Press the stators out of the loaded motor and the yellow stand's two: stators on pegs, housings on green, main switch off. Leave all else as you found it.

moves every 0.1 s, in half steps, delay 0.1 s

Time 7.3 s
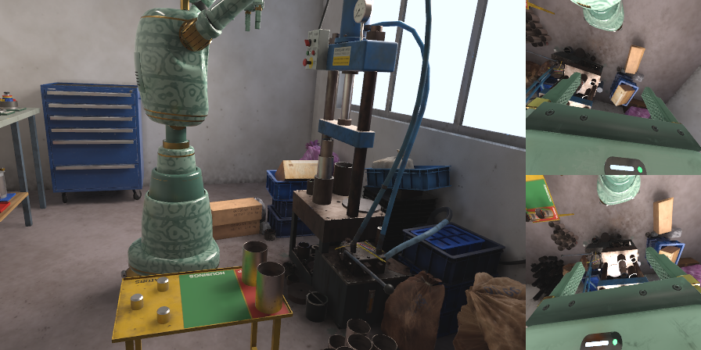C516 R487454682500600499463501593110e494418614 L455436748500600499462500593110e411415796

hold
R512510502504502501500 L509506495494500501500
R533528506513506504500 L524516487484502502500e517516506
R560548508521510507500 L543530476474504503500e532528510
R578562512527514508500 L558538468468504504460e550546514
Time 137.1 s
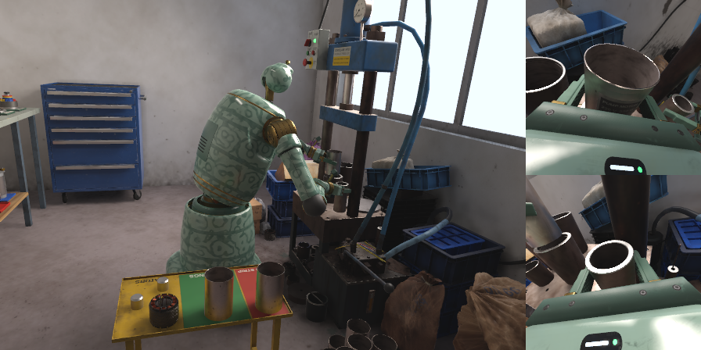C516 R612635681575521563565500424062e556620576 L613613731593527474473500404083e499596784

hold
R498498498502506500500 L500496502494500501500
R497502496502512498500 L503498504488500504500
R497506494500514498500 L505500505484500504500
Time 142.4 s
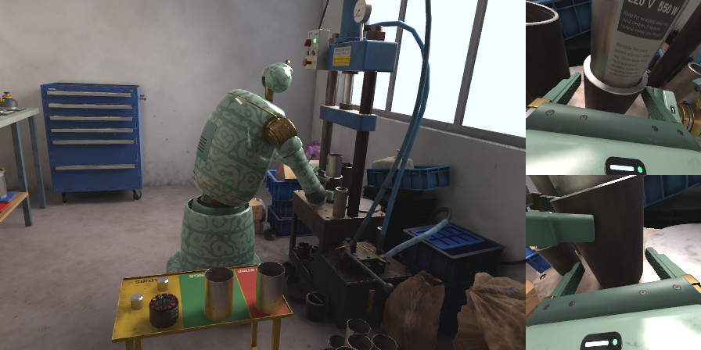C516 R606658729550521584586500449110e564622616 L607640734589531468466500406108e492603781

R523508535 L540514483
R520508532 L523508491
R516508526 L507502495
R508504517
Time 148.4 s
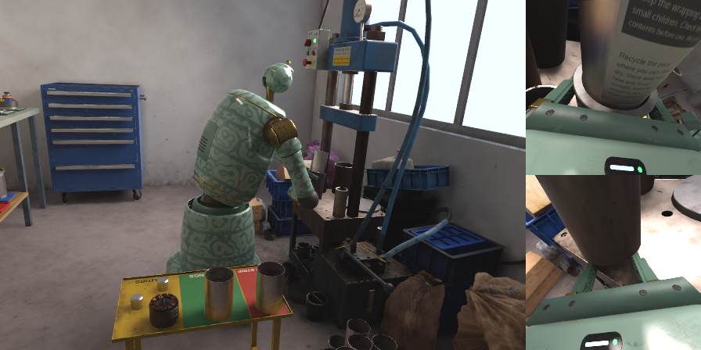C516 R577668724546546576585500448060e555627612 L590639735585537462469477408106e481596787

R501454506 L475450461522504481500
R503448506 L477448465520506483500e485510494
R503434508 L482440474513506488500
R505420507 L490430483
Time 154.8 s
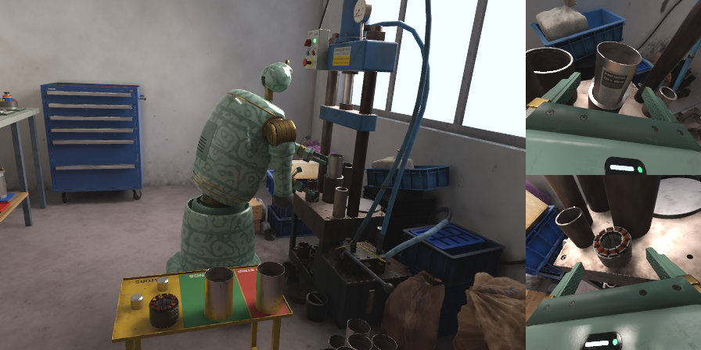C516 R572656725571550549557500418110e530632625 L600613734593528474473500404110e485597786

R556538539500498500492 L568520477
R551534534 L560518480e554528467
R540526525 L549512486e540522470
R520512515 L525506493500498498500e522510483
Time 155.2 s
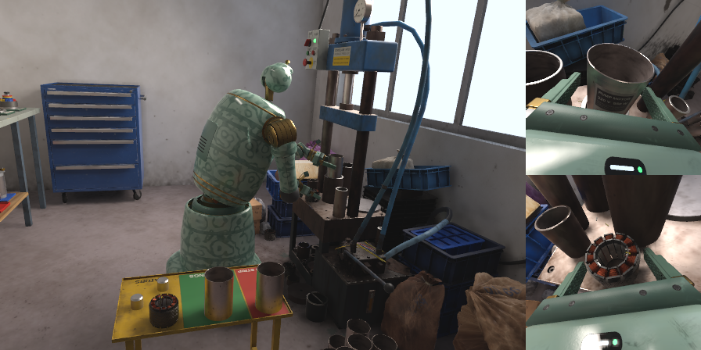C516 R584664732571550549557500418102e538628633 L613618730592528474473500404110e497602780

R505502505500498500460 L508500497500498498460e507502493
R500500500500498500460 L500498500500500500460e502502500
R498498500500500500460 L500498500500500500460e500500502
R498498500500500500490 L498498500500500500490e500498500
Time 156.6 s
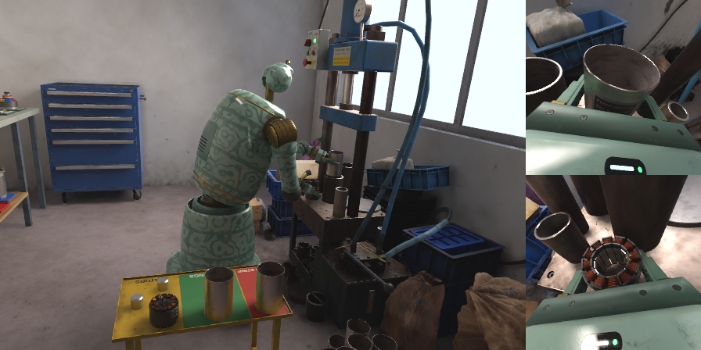C516 R585660732570551549558500418078e539628634 L614612729593528475474500404084e501601780

R486414421502504498500 L398466493
R491418414502506498500 L394478492500498498500
R503426413502512498500 L410486494500498498500
R513426412502518498500 L435490494
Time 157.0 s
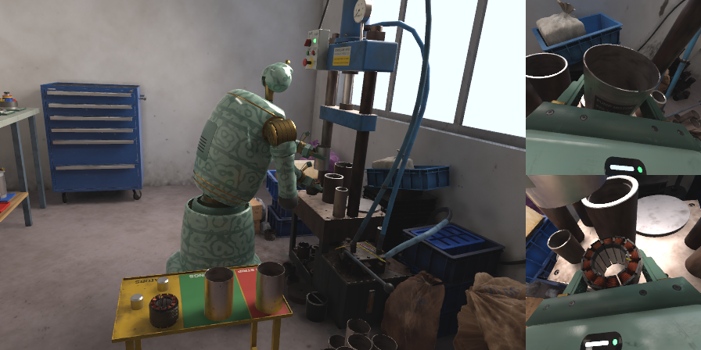C516 R582644716572551548556500417078e535632621 L594606728593528476475500403084e487598785

R525426412502524498500 L465494497
R533426411500528498500 L486496498
R535428411500528498500
R533432415500528498500
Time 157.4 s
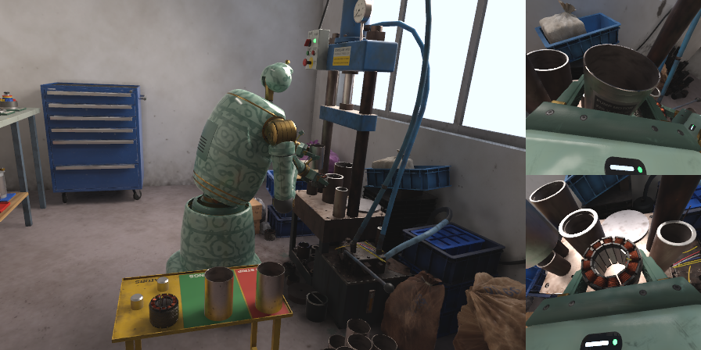C516 R588631698579551535541500409078e530634615 L587605728593528477476500403084e480596787

R527442428500524498500
R519454447502520498500
R508470473
R503482490
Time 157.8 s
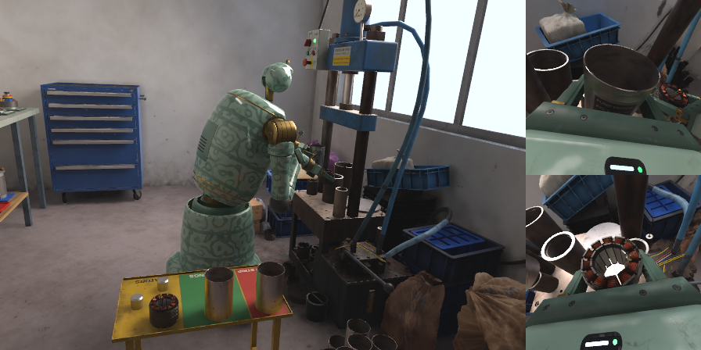C516 R593622685583550523527500404078e526634615 L587605728593528477476500403084e480597787

hold
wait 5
L496496499
hold
hold
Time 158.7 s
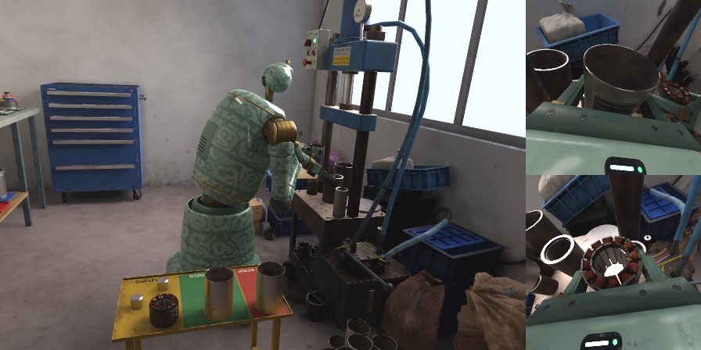C516 R594621684584550523526500403078e526634616 L587605728593528477476500403084e480597787

hold
B500500499
B498499493
B495498485
B492497477
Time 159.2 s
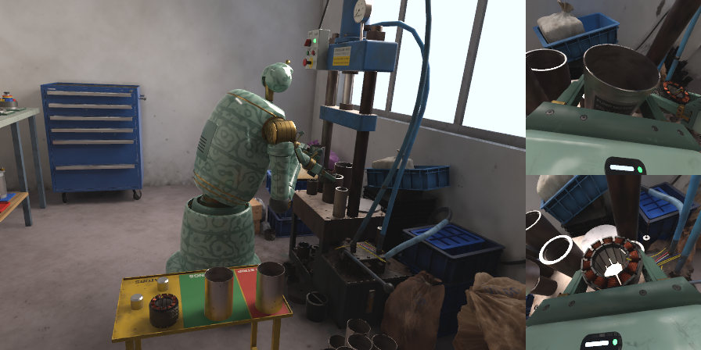C516 R594621682584550522525500403078e526634615 L588606726593528475474500403084e481596786

L498496498 B490496469
B488495462
B485495454
B483494448
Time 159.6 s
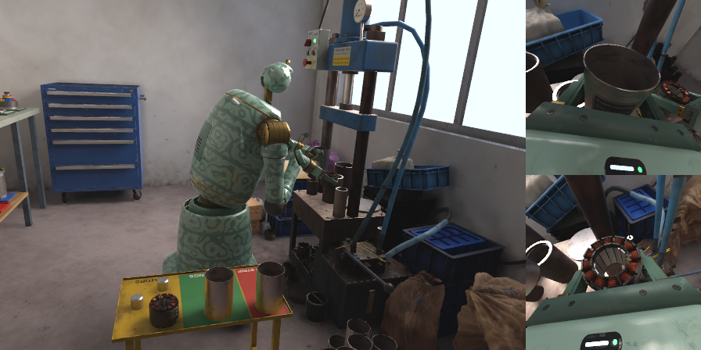C516 R593621666586550514516500401078e520634606 L592606710590528467465500406084e489597781

B481493441
B479493435
B477492430
B476492426
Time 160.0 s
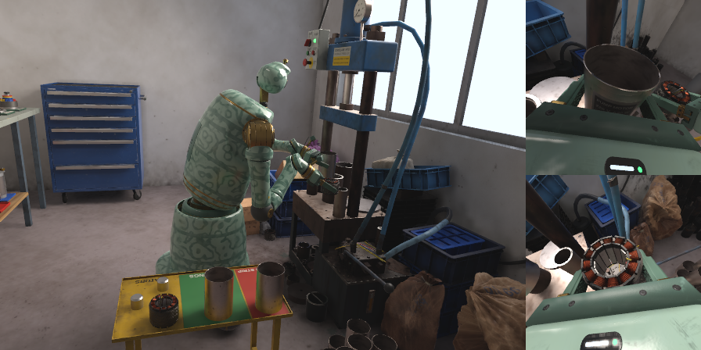C516 R588621636587550498498500400078e505634591 L594606679583528451449500414084e505597768

B475491422
B474491419
B472491417
B472491415
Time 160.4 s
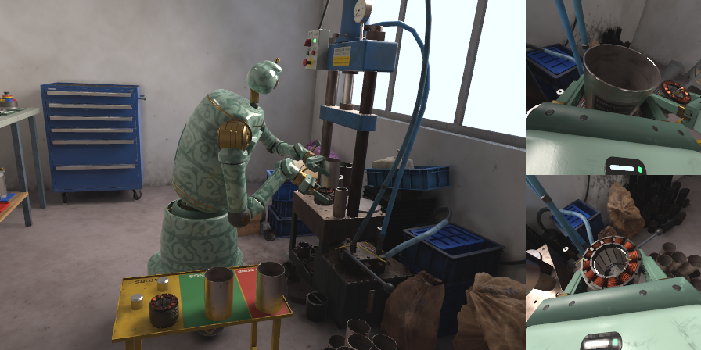C516 R570621594583550476472500404078e476634571 L587606635567528431429500430084e526597741

L496494501500498498500 B472491414
B472491414
B472491414
B472491415
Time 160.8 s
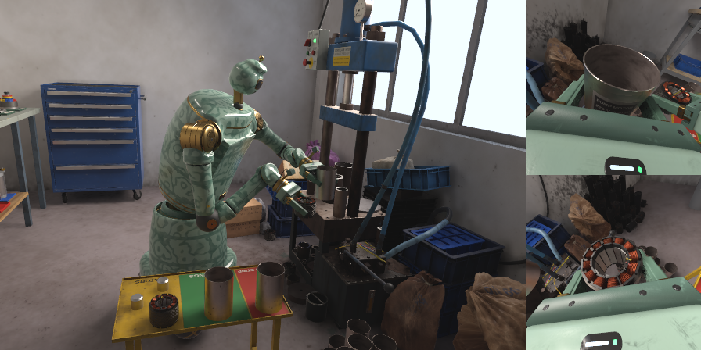C516 R547621564576550458452500412078e454634563 L573606600551527419416500447084e535597720

B473491417
B474491420
B475492423
B476492428
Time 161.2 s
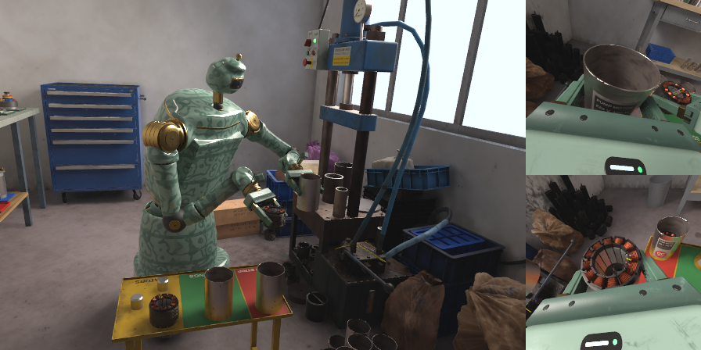C516 R515621537564550441432500426078e425634559 L549606566531527409405500468084e541597691

L499496504 B478492433
B480493439
B482494444
B484494451
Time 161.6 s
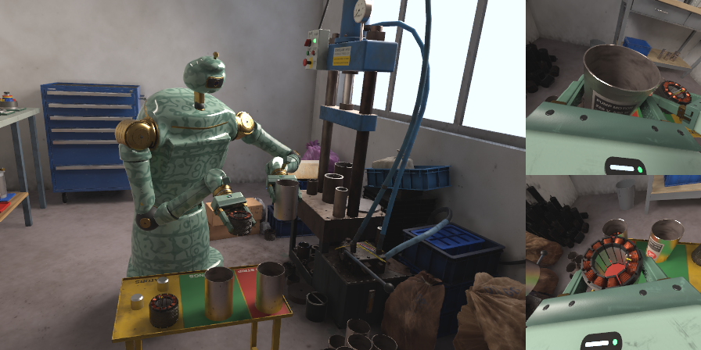C516 R483621521550550429418500442078e395634562 L522606542511527404401500489084e540597663

B487495458
B489496465
B491497473
B494497481
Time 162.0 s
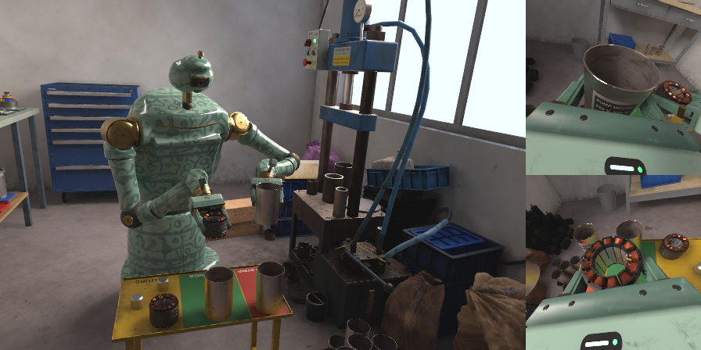C516 R465621516542550424413500451078e382634565 L506606533501527404400500500084e537597651

B497498489
hold
hold
hold
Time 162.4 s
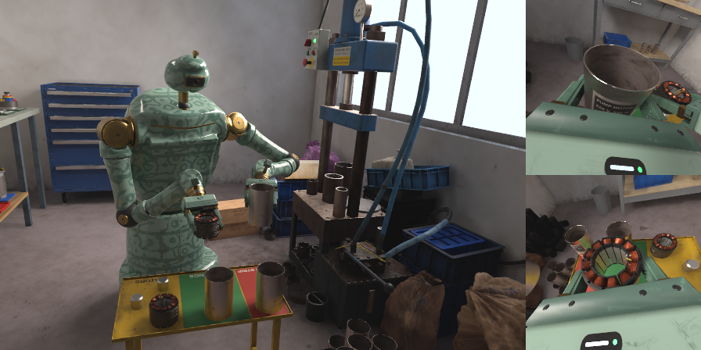C516 R462621515541550423412500453078e380634566 L503606531499527404400500501084e537597648

hold
R478506503500498500500 L478502485
R454520502500496500500 L455508468500498500500
R429536499500494500500 L433514448500496500500
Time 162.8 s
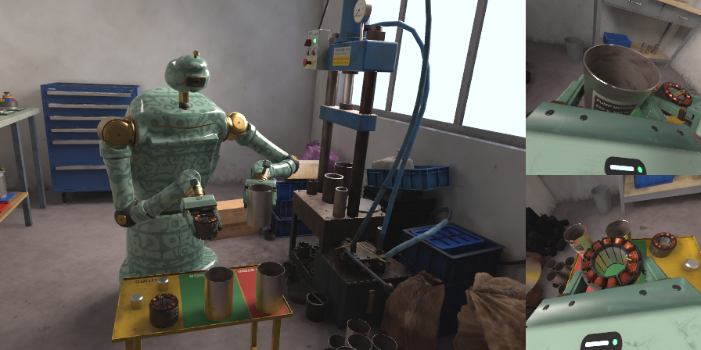C516 R460623515541550424412500452078e378634566 L501607529499527404400500501084e536599647

R419544499498494498500 L421518440498496500500
R411550500498494500500 L412522433498496500500
R409550500498494500500 L410522433500494500500
R409546498498492500500 L413524435
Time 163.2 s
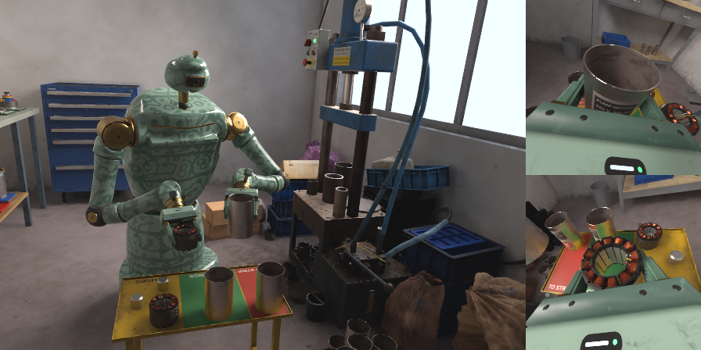C516 R443634514545550426415500448078e354632562 L484611515502527404400501498084e524613629

R406544494498492500500 L415532437500496502500
R406538490500490500500 L424548441500496502500
R404534490500490500500 L431566449500496500500
R403526485498490500500 L442582457
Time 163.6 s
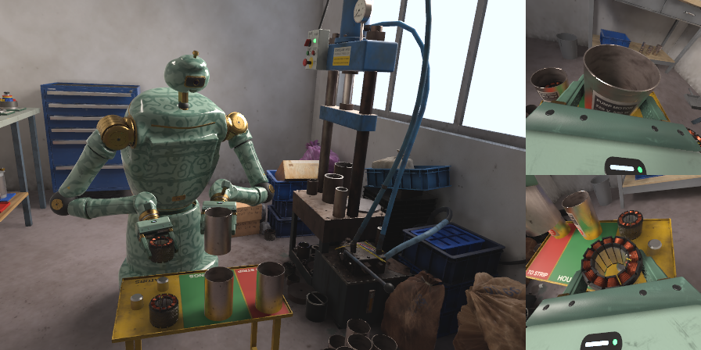C516 R424644513550550430418501442078e327620555 L468620501505528404400500495084e507622613

R401522481498488500500 L451594468500498500500
R402518479498488500500 L463598477
R405516480498488502500 L469594482
R423510484498490502500e468408458 L481578490
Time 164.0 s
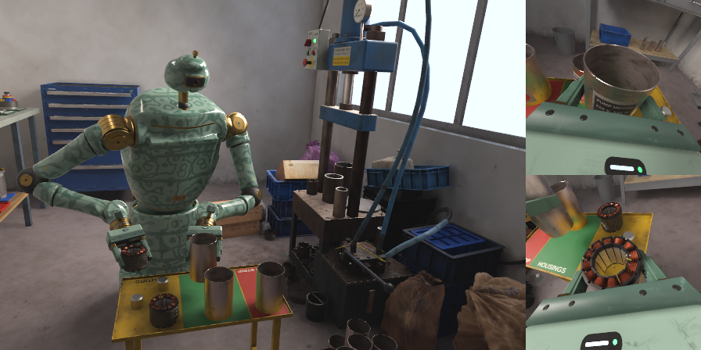C516 R404650508556550434424501436077e308597546 L459640494507527404400501493084e494626609

R444506487498492500500e486436468 L492560497
R469500492e495466480 L498546502
L499536504
L501520504
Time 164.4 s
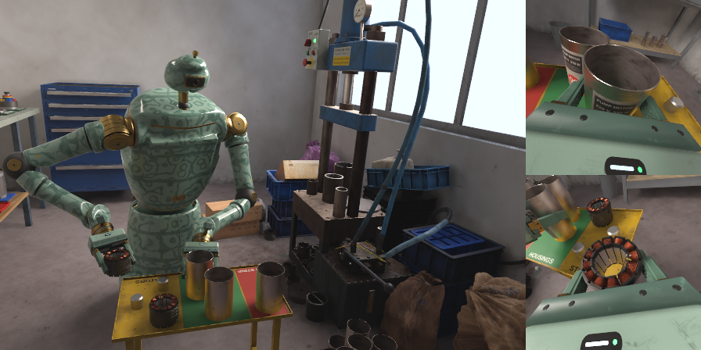C516 R394652506559550437427501432077e303582539 L457652493507528404400500493084e489628609

L500506502500498500524
hold
L500498502500500500500
L500498502
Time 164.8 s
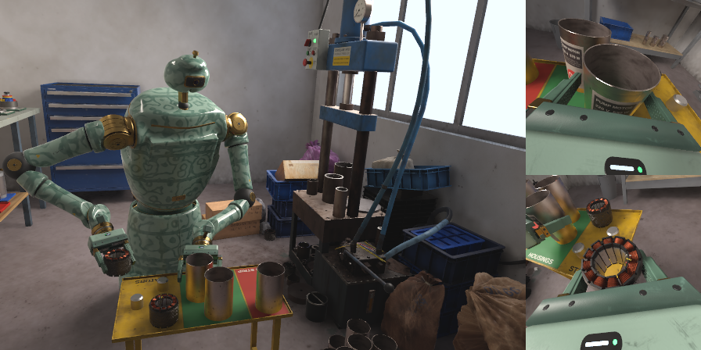C516 R394652506559550437427500432077e303582539 L457654493507528404400500492108e487628609

hold
hold
L497486527
L497474555
L505468584
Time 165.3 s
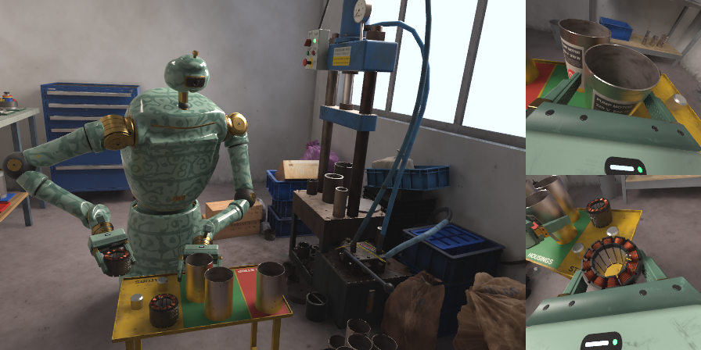C516 R394652506559550436427500432077e303582539 L457653494507528404400500493108e488628610

L515466597499498496500
L535478600497496492500
L557492595496494488500
L574504589496492486500
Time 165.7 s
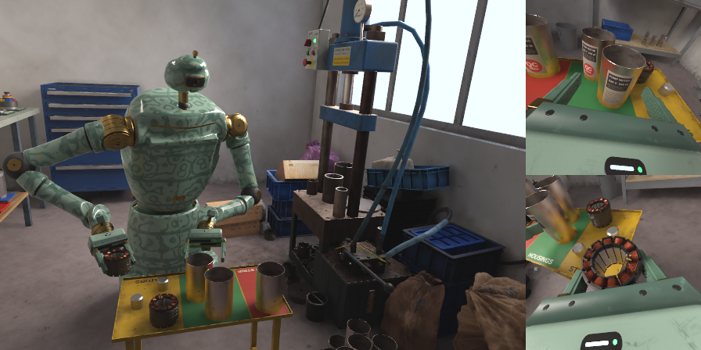C516 R394652506559550436427500432077e303582539 L460648513509527404400503492108e495630627

L581506582498492486500
L592506571498492486500
L600502553496492488500
L601496513
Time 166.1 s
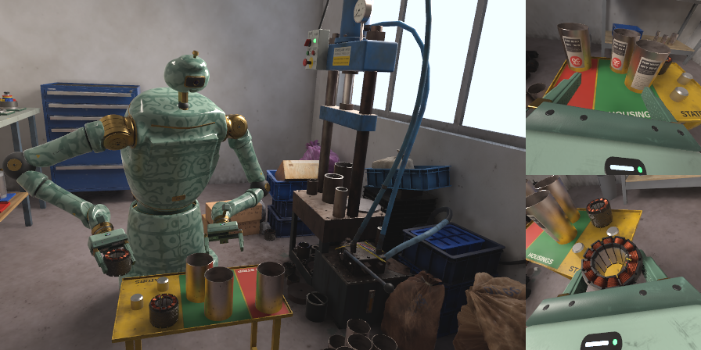C516 R394652506559550436427500432077e303582539 L479649532517525405402513486108e508624648

L598488475500500502500
L587482440501502508500
L572478420502504512500
R500494502500500500500 L561478411502506514500
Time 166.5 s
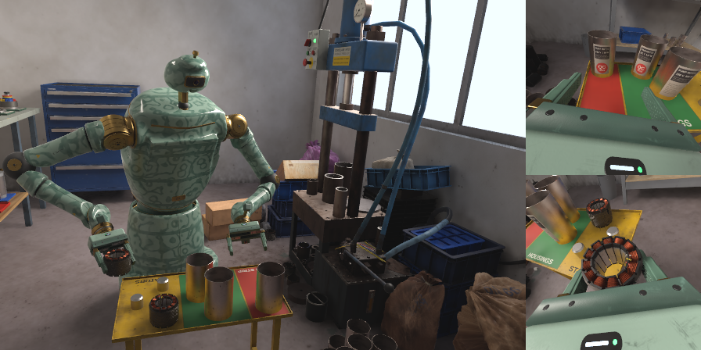C516 R394652506559550436427500432077e303582539 L497647527517525405402512486108e516619645

L555476414502506514500
L545480429502504512500
L533486447501504508500
L518492471503502504500
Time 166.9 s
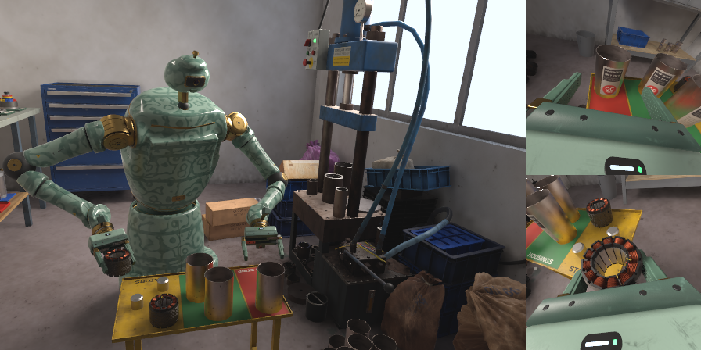C516 R394652506559550437427500432077e303582539 L509643509511527404401502489108e523614631

L505496493502500502500
hold
hold
hold
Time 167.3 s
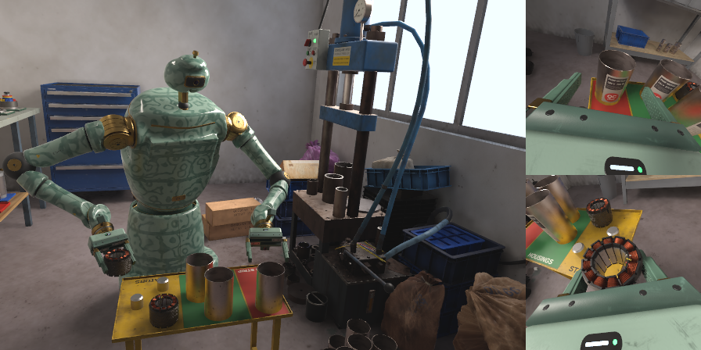C516 R394652506559550437427500432077e303582539 L511642506510528404400500490108e525612627

R518492482 L500510484
R537492459 L500524466
R556490434 L501538445
R567490425 L502542437
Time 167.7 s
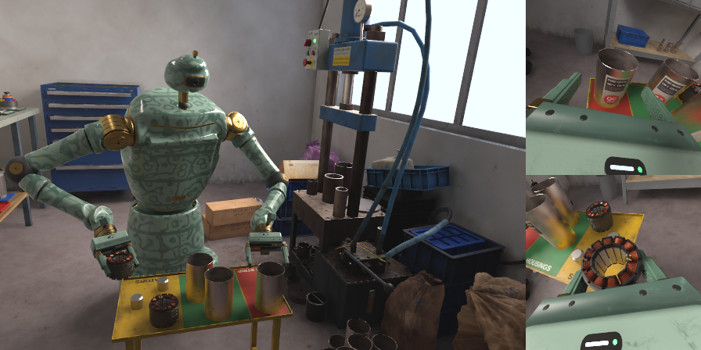C516 R399652500559550437427500432077e305585538 L511646501509528404400500490108e523614624

R574486420 L502536435
R573490424 L502526441
R553508443 L503516449
R530532468 L503512459
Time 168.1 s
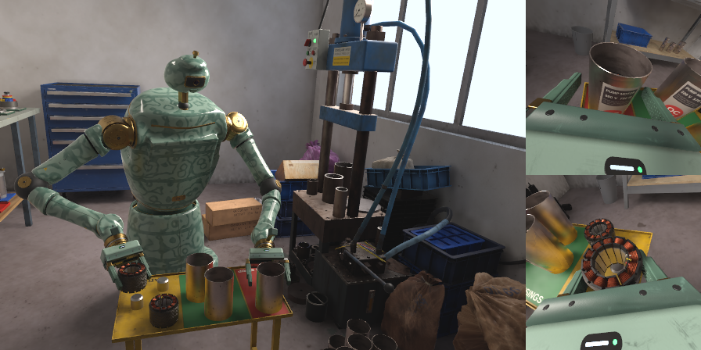C516 R414652483559550437427500432077e314597532 L512653487509528404400500490108e514617611

R511544490 L501504478
R502544500 L501498494500498500460
R499540506 L500498502498500500460
R499530506 L498498502498500500460
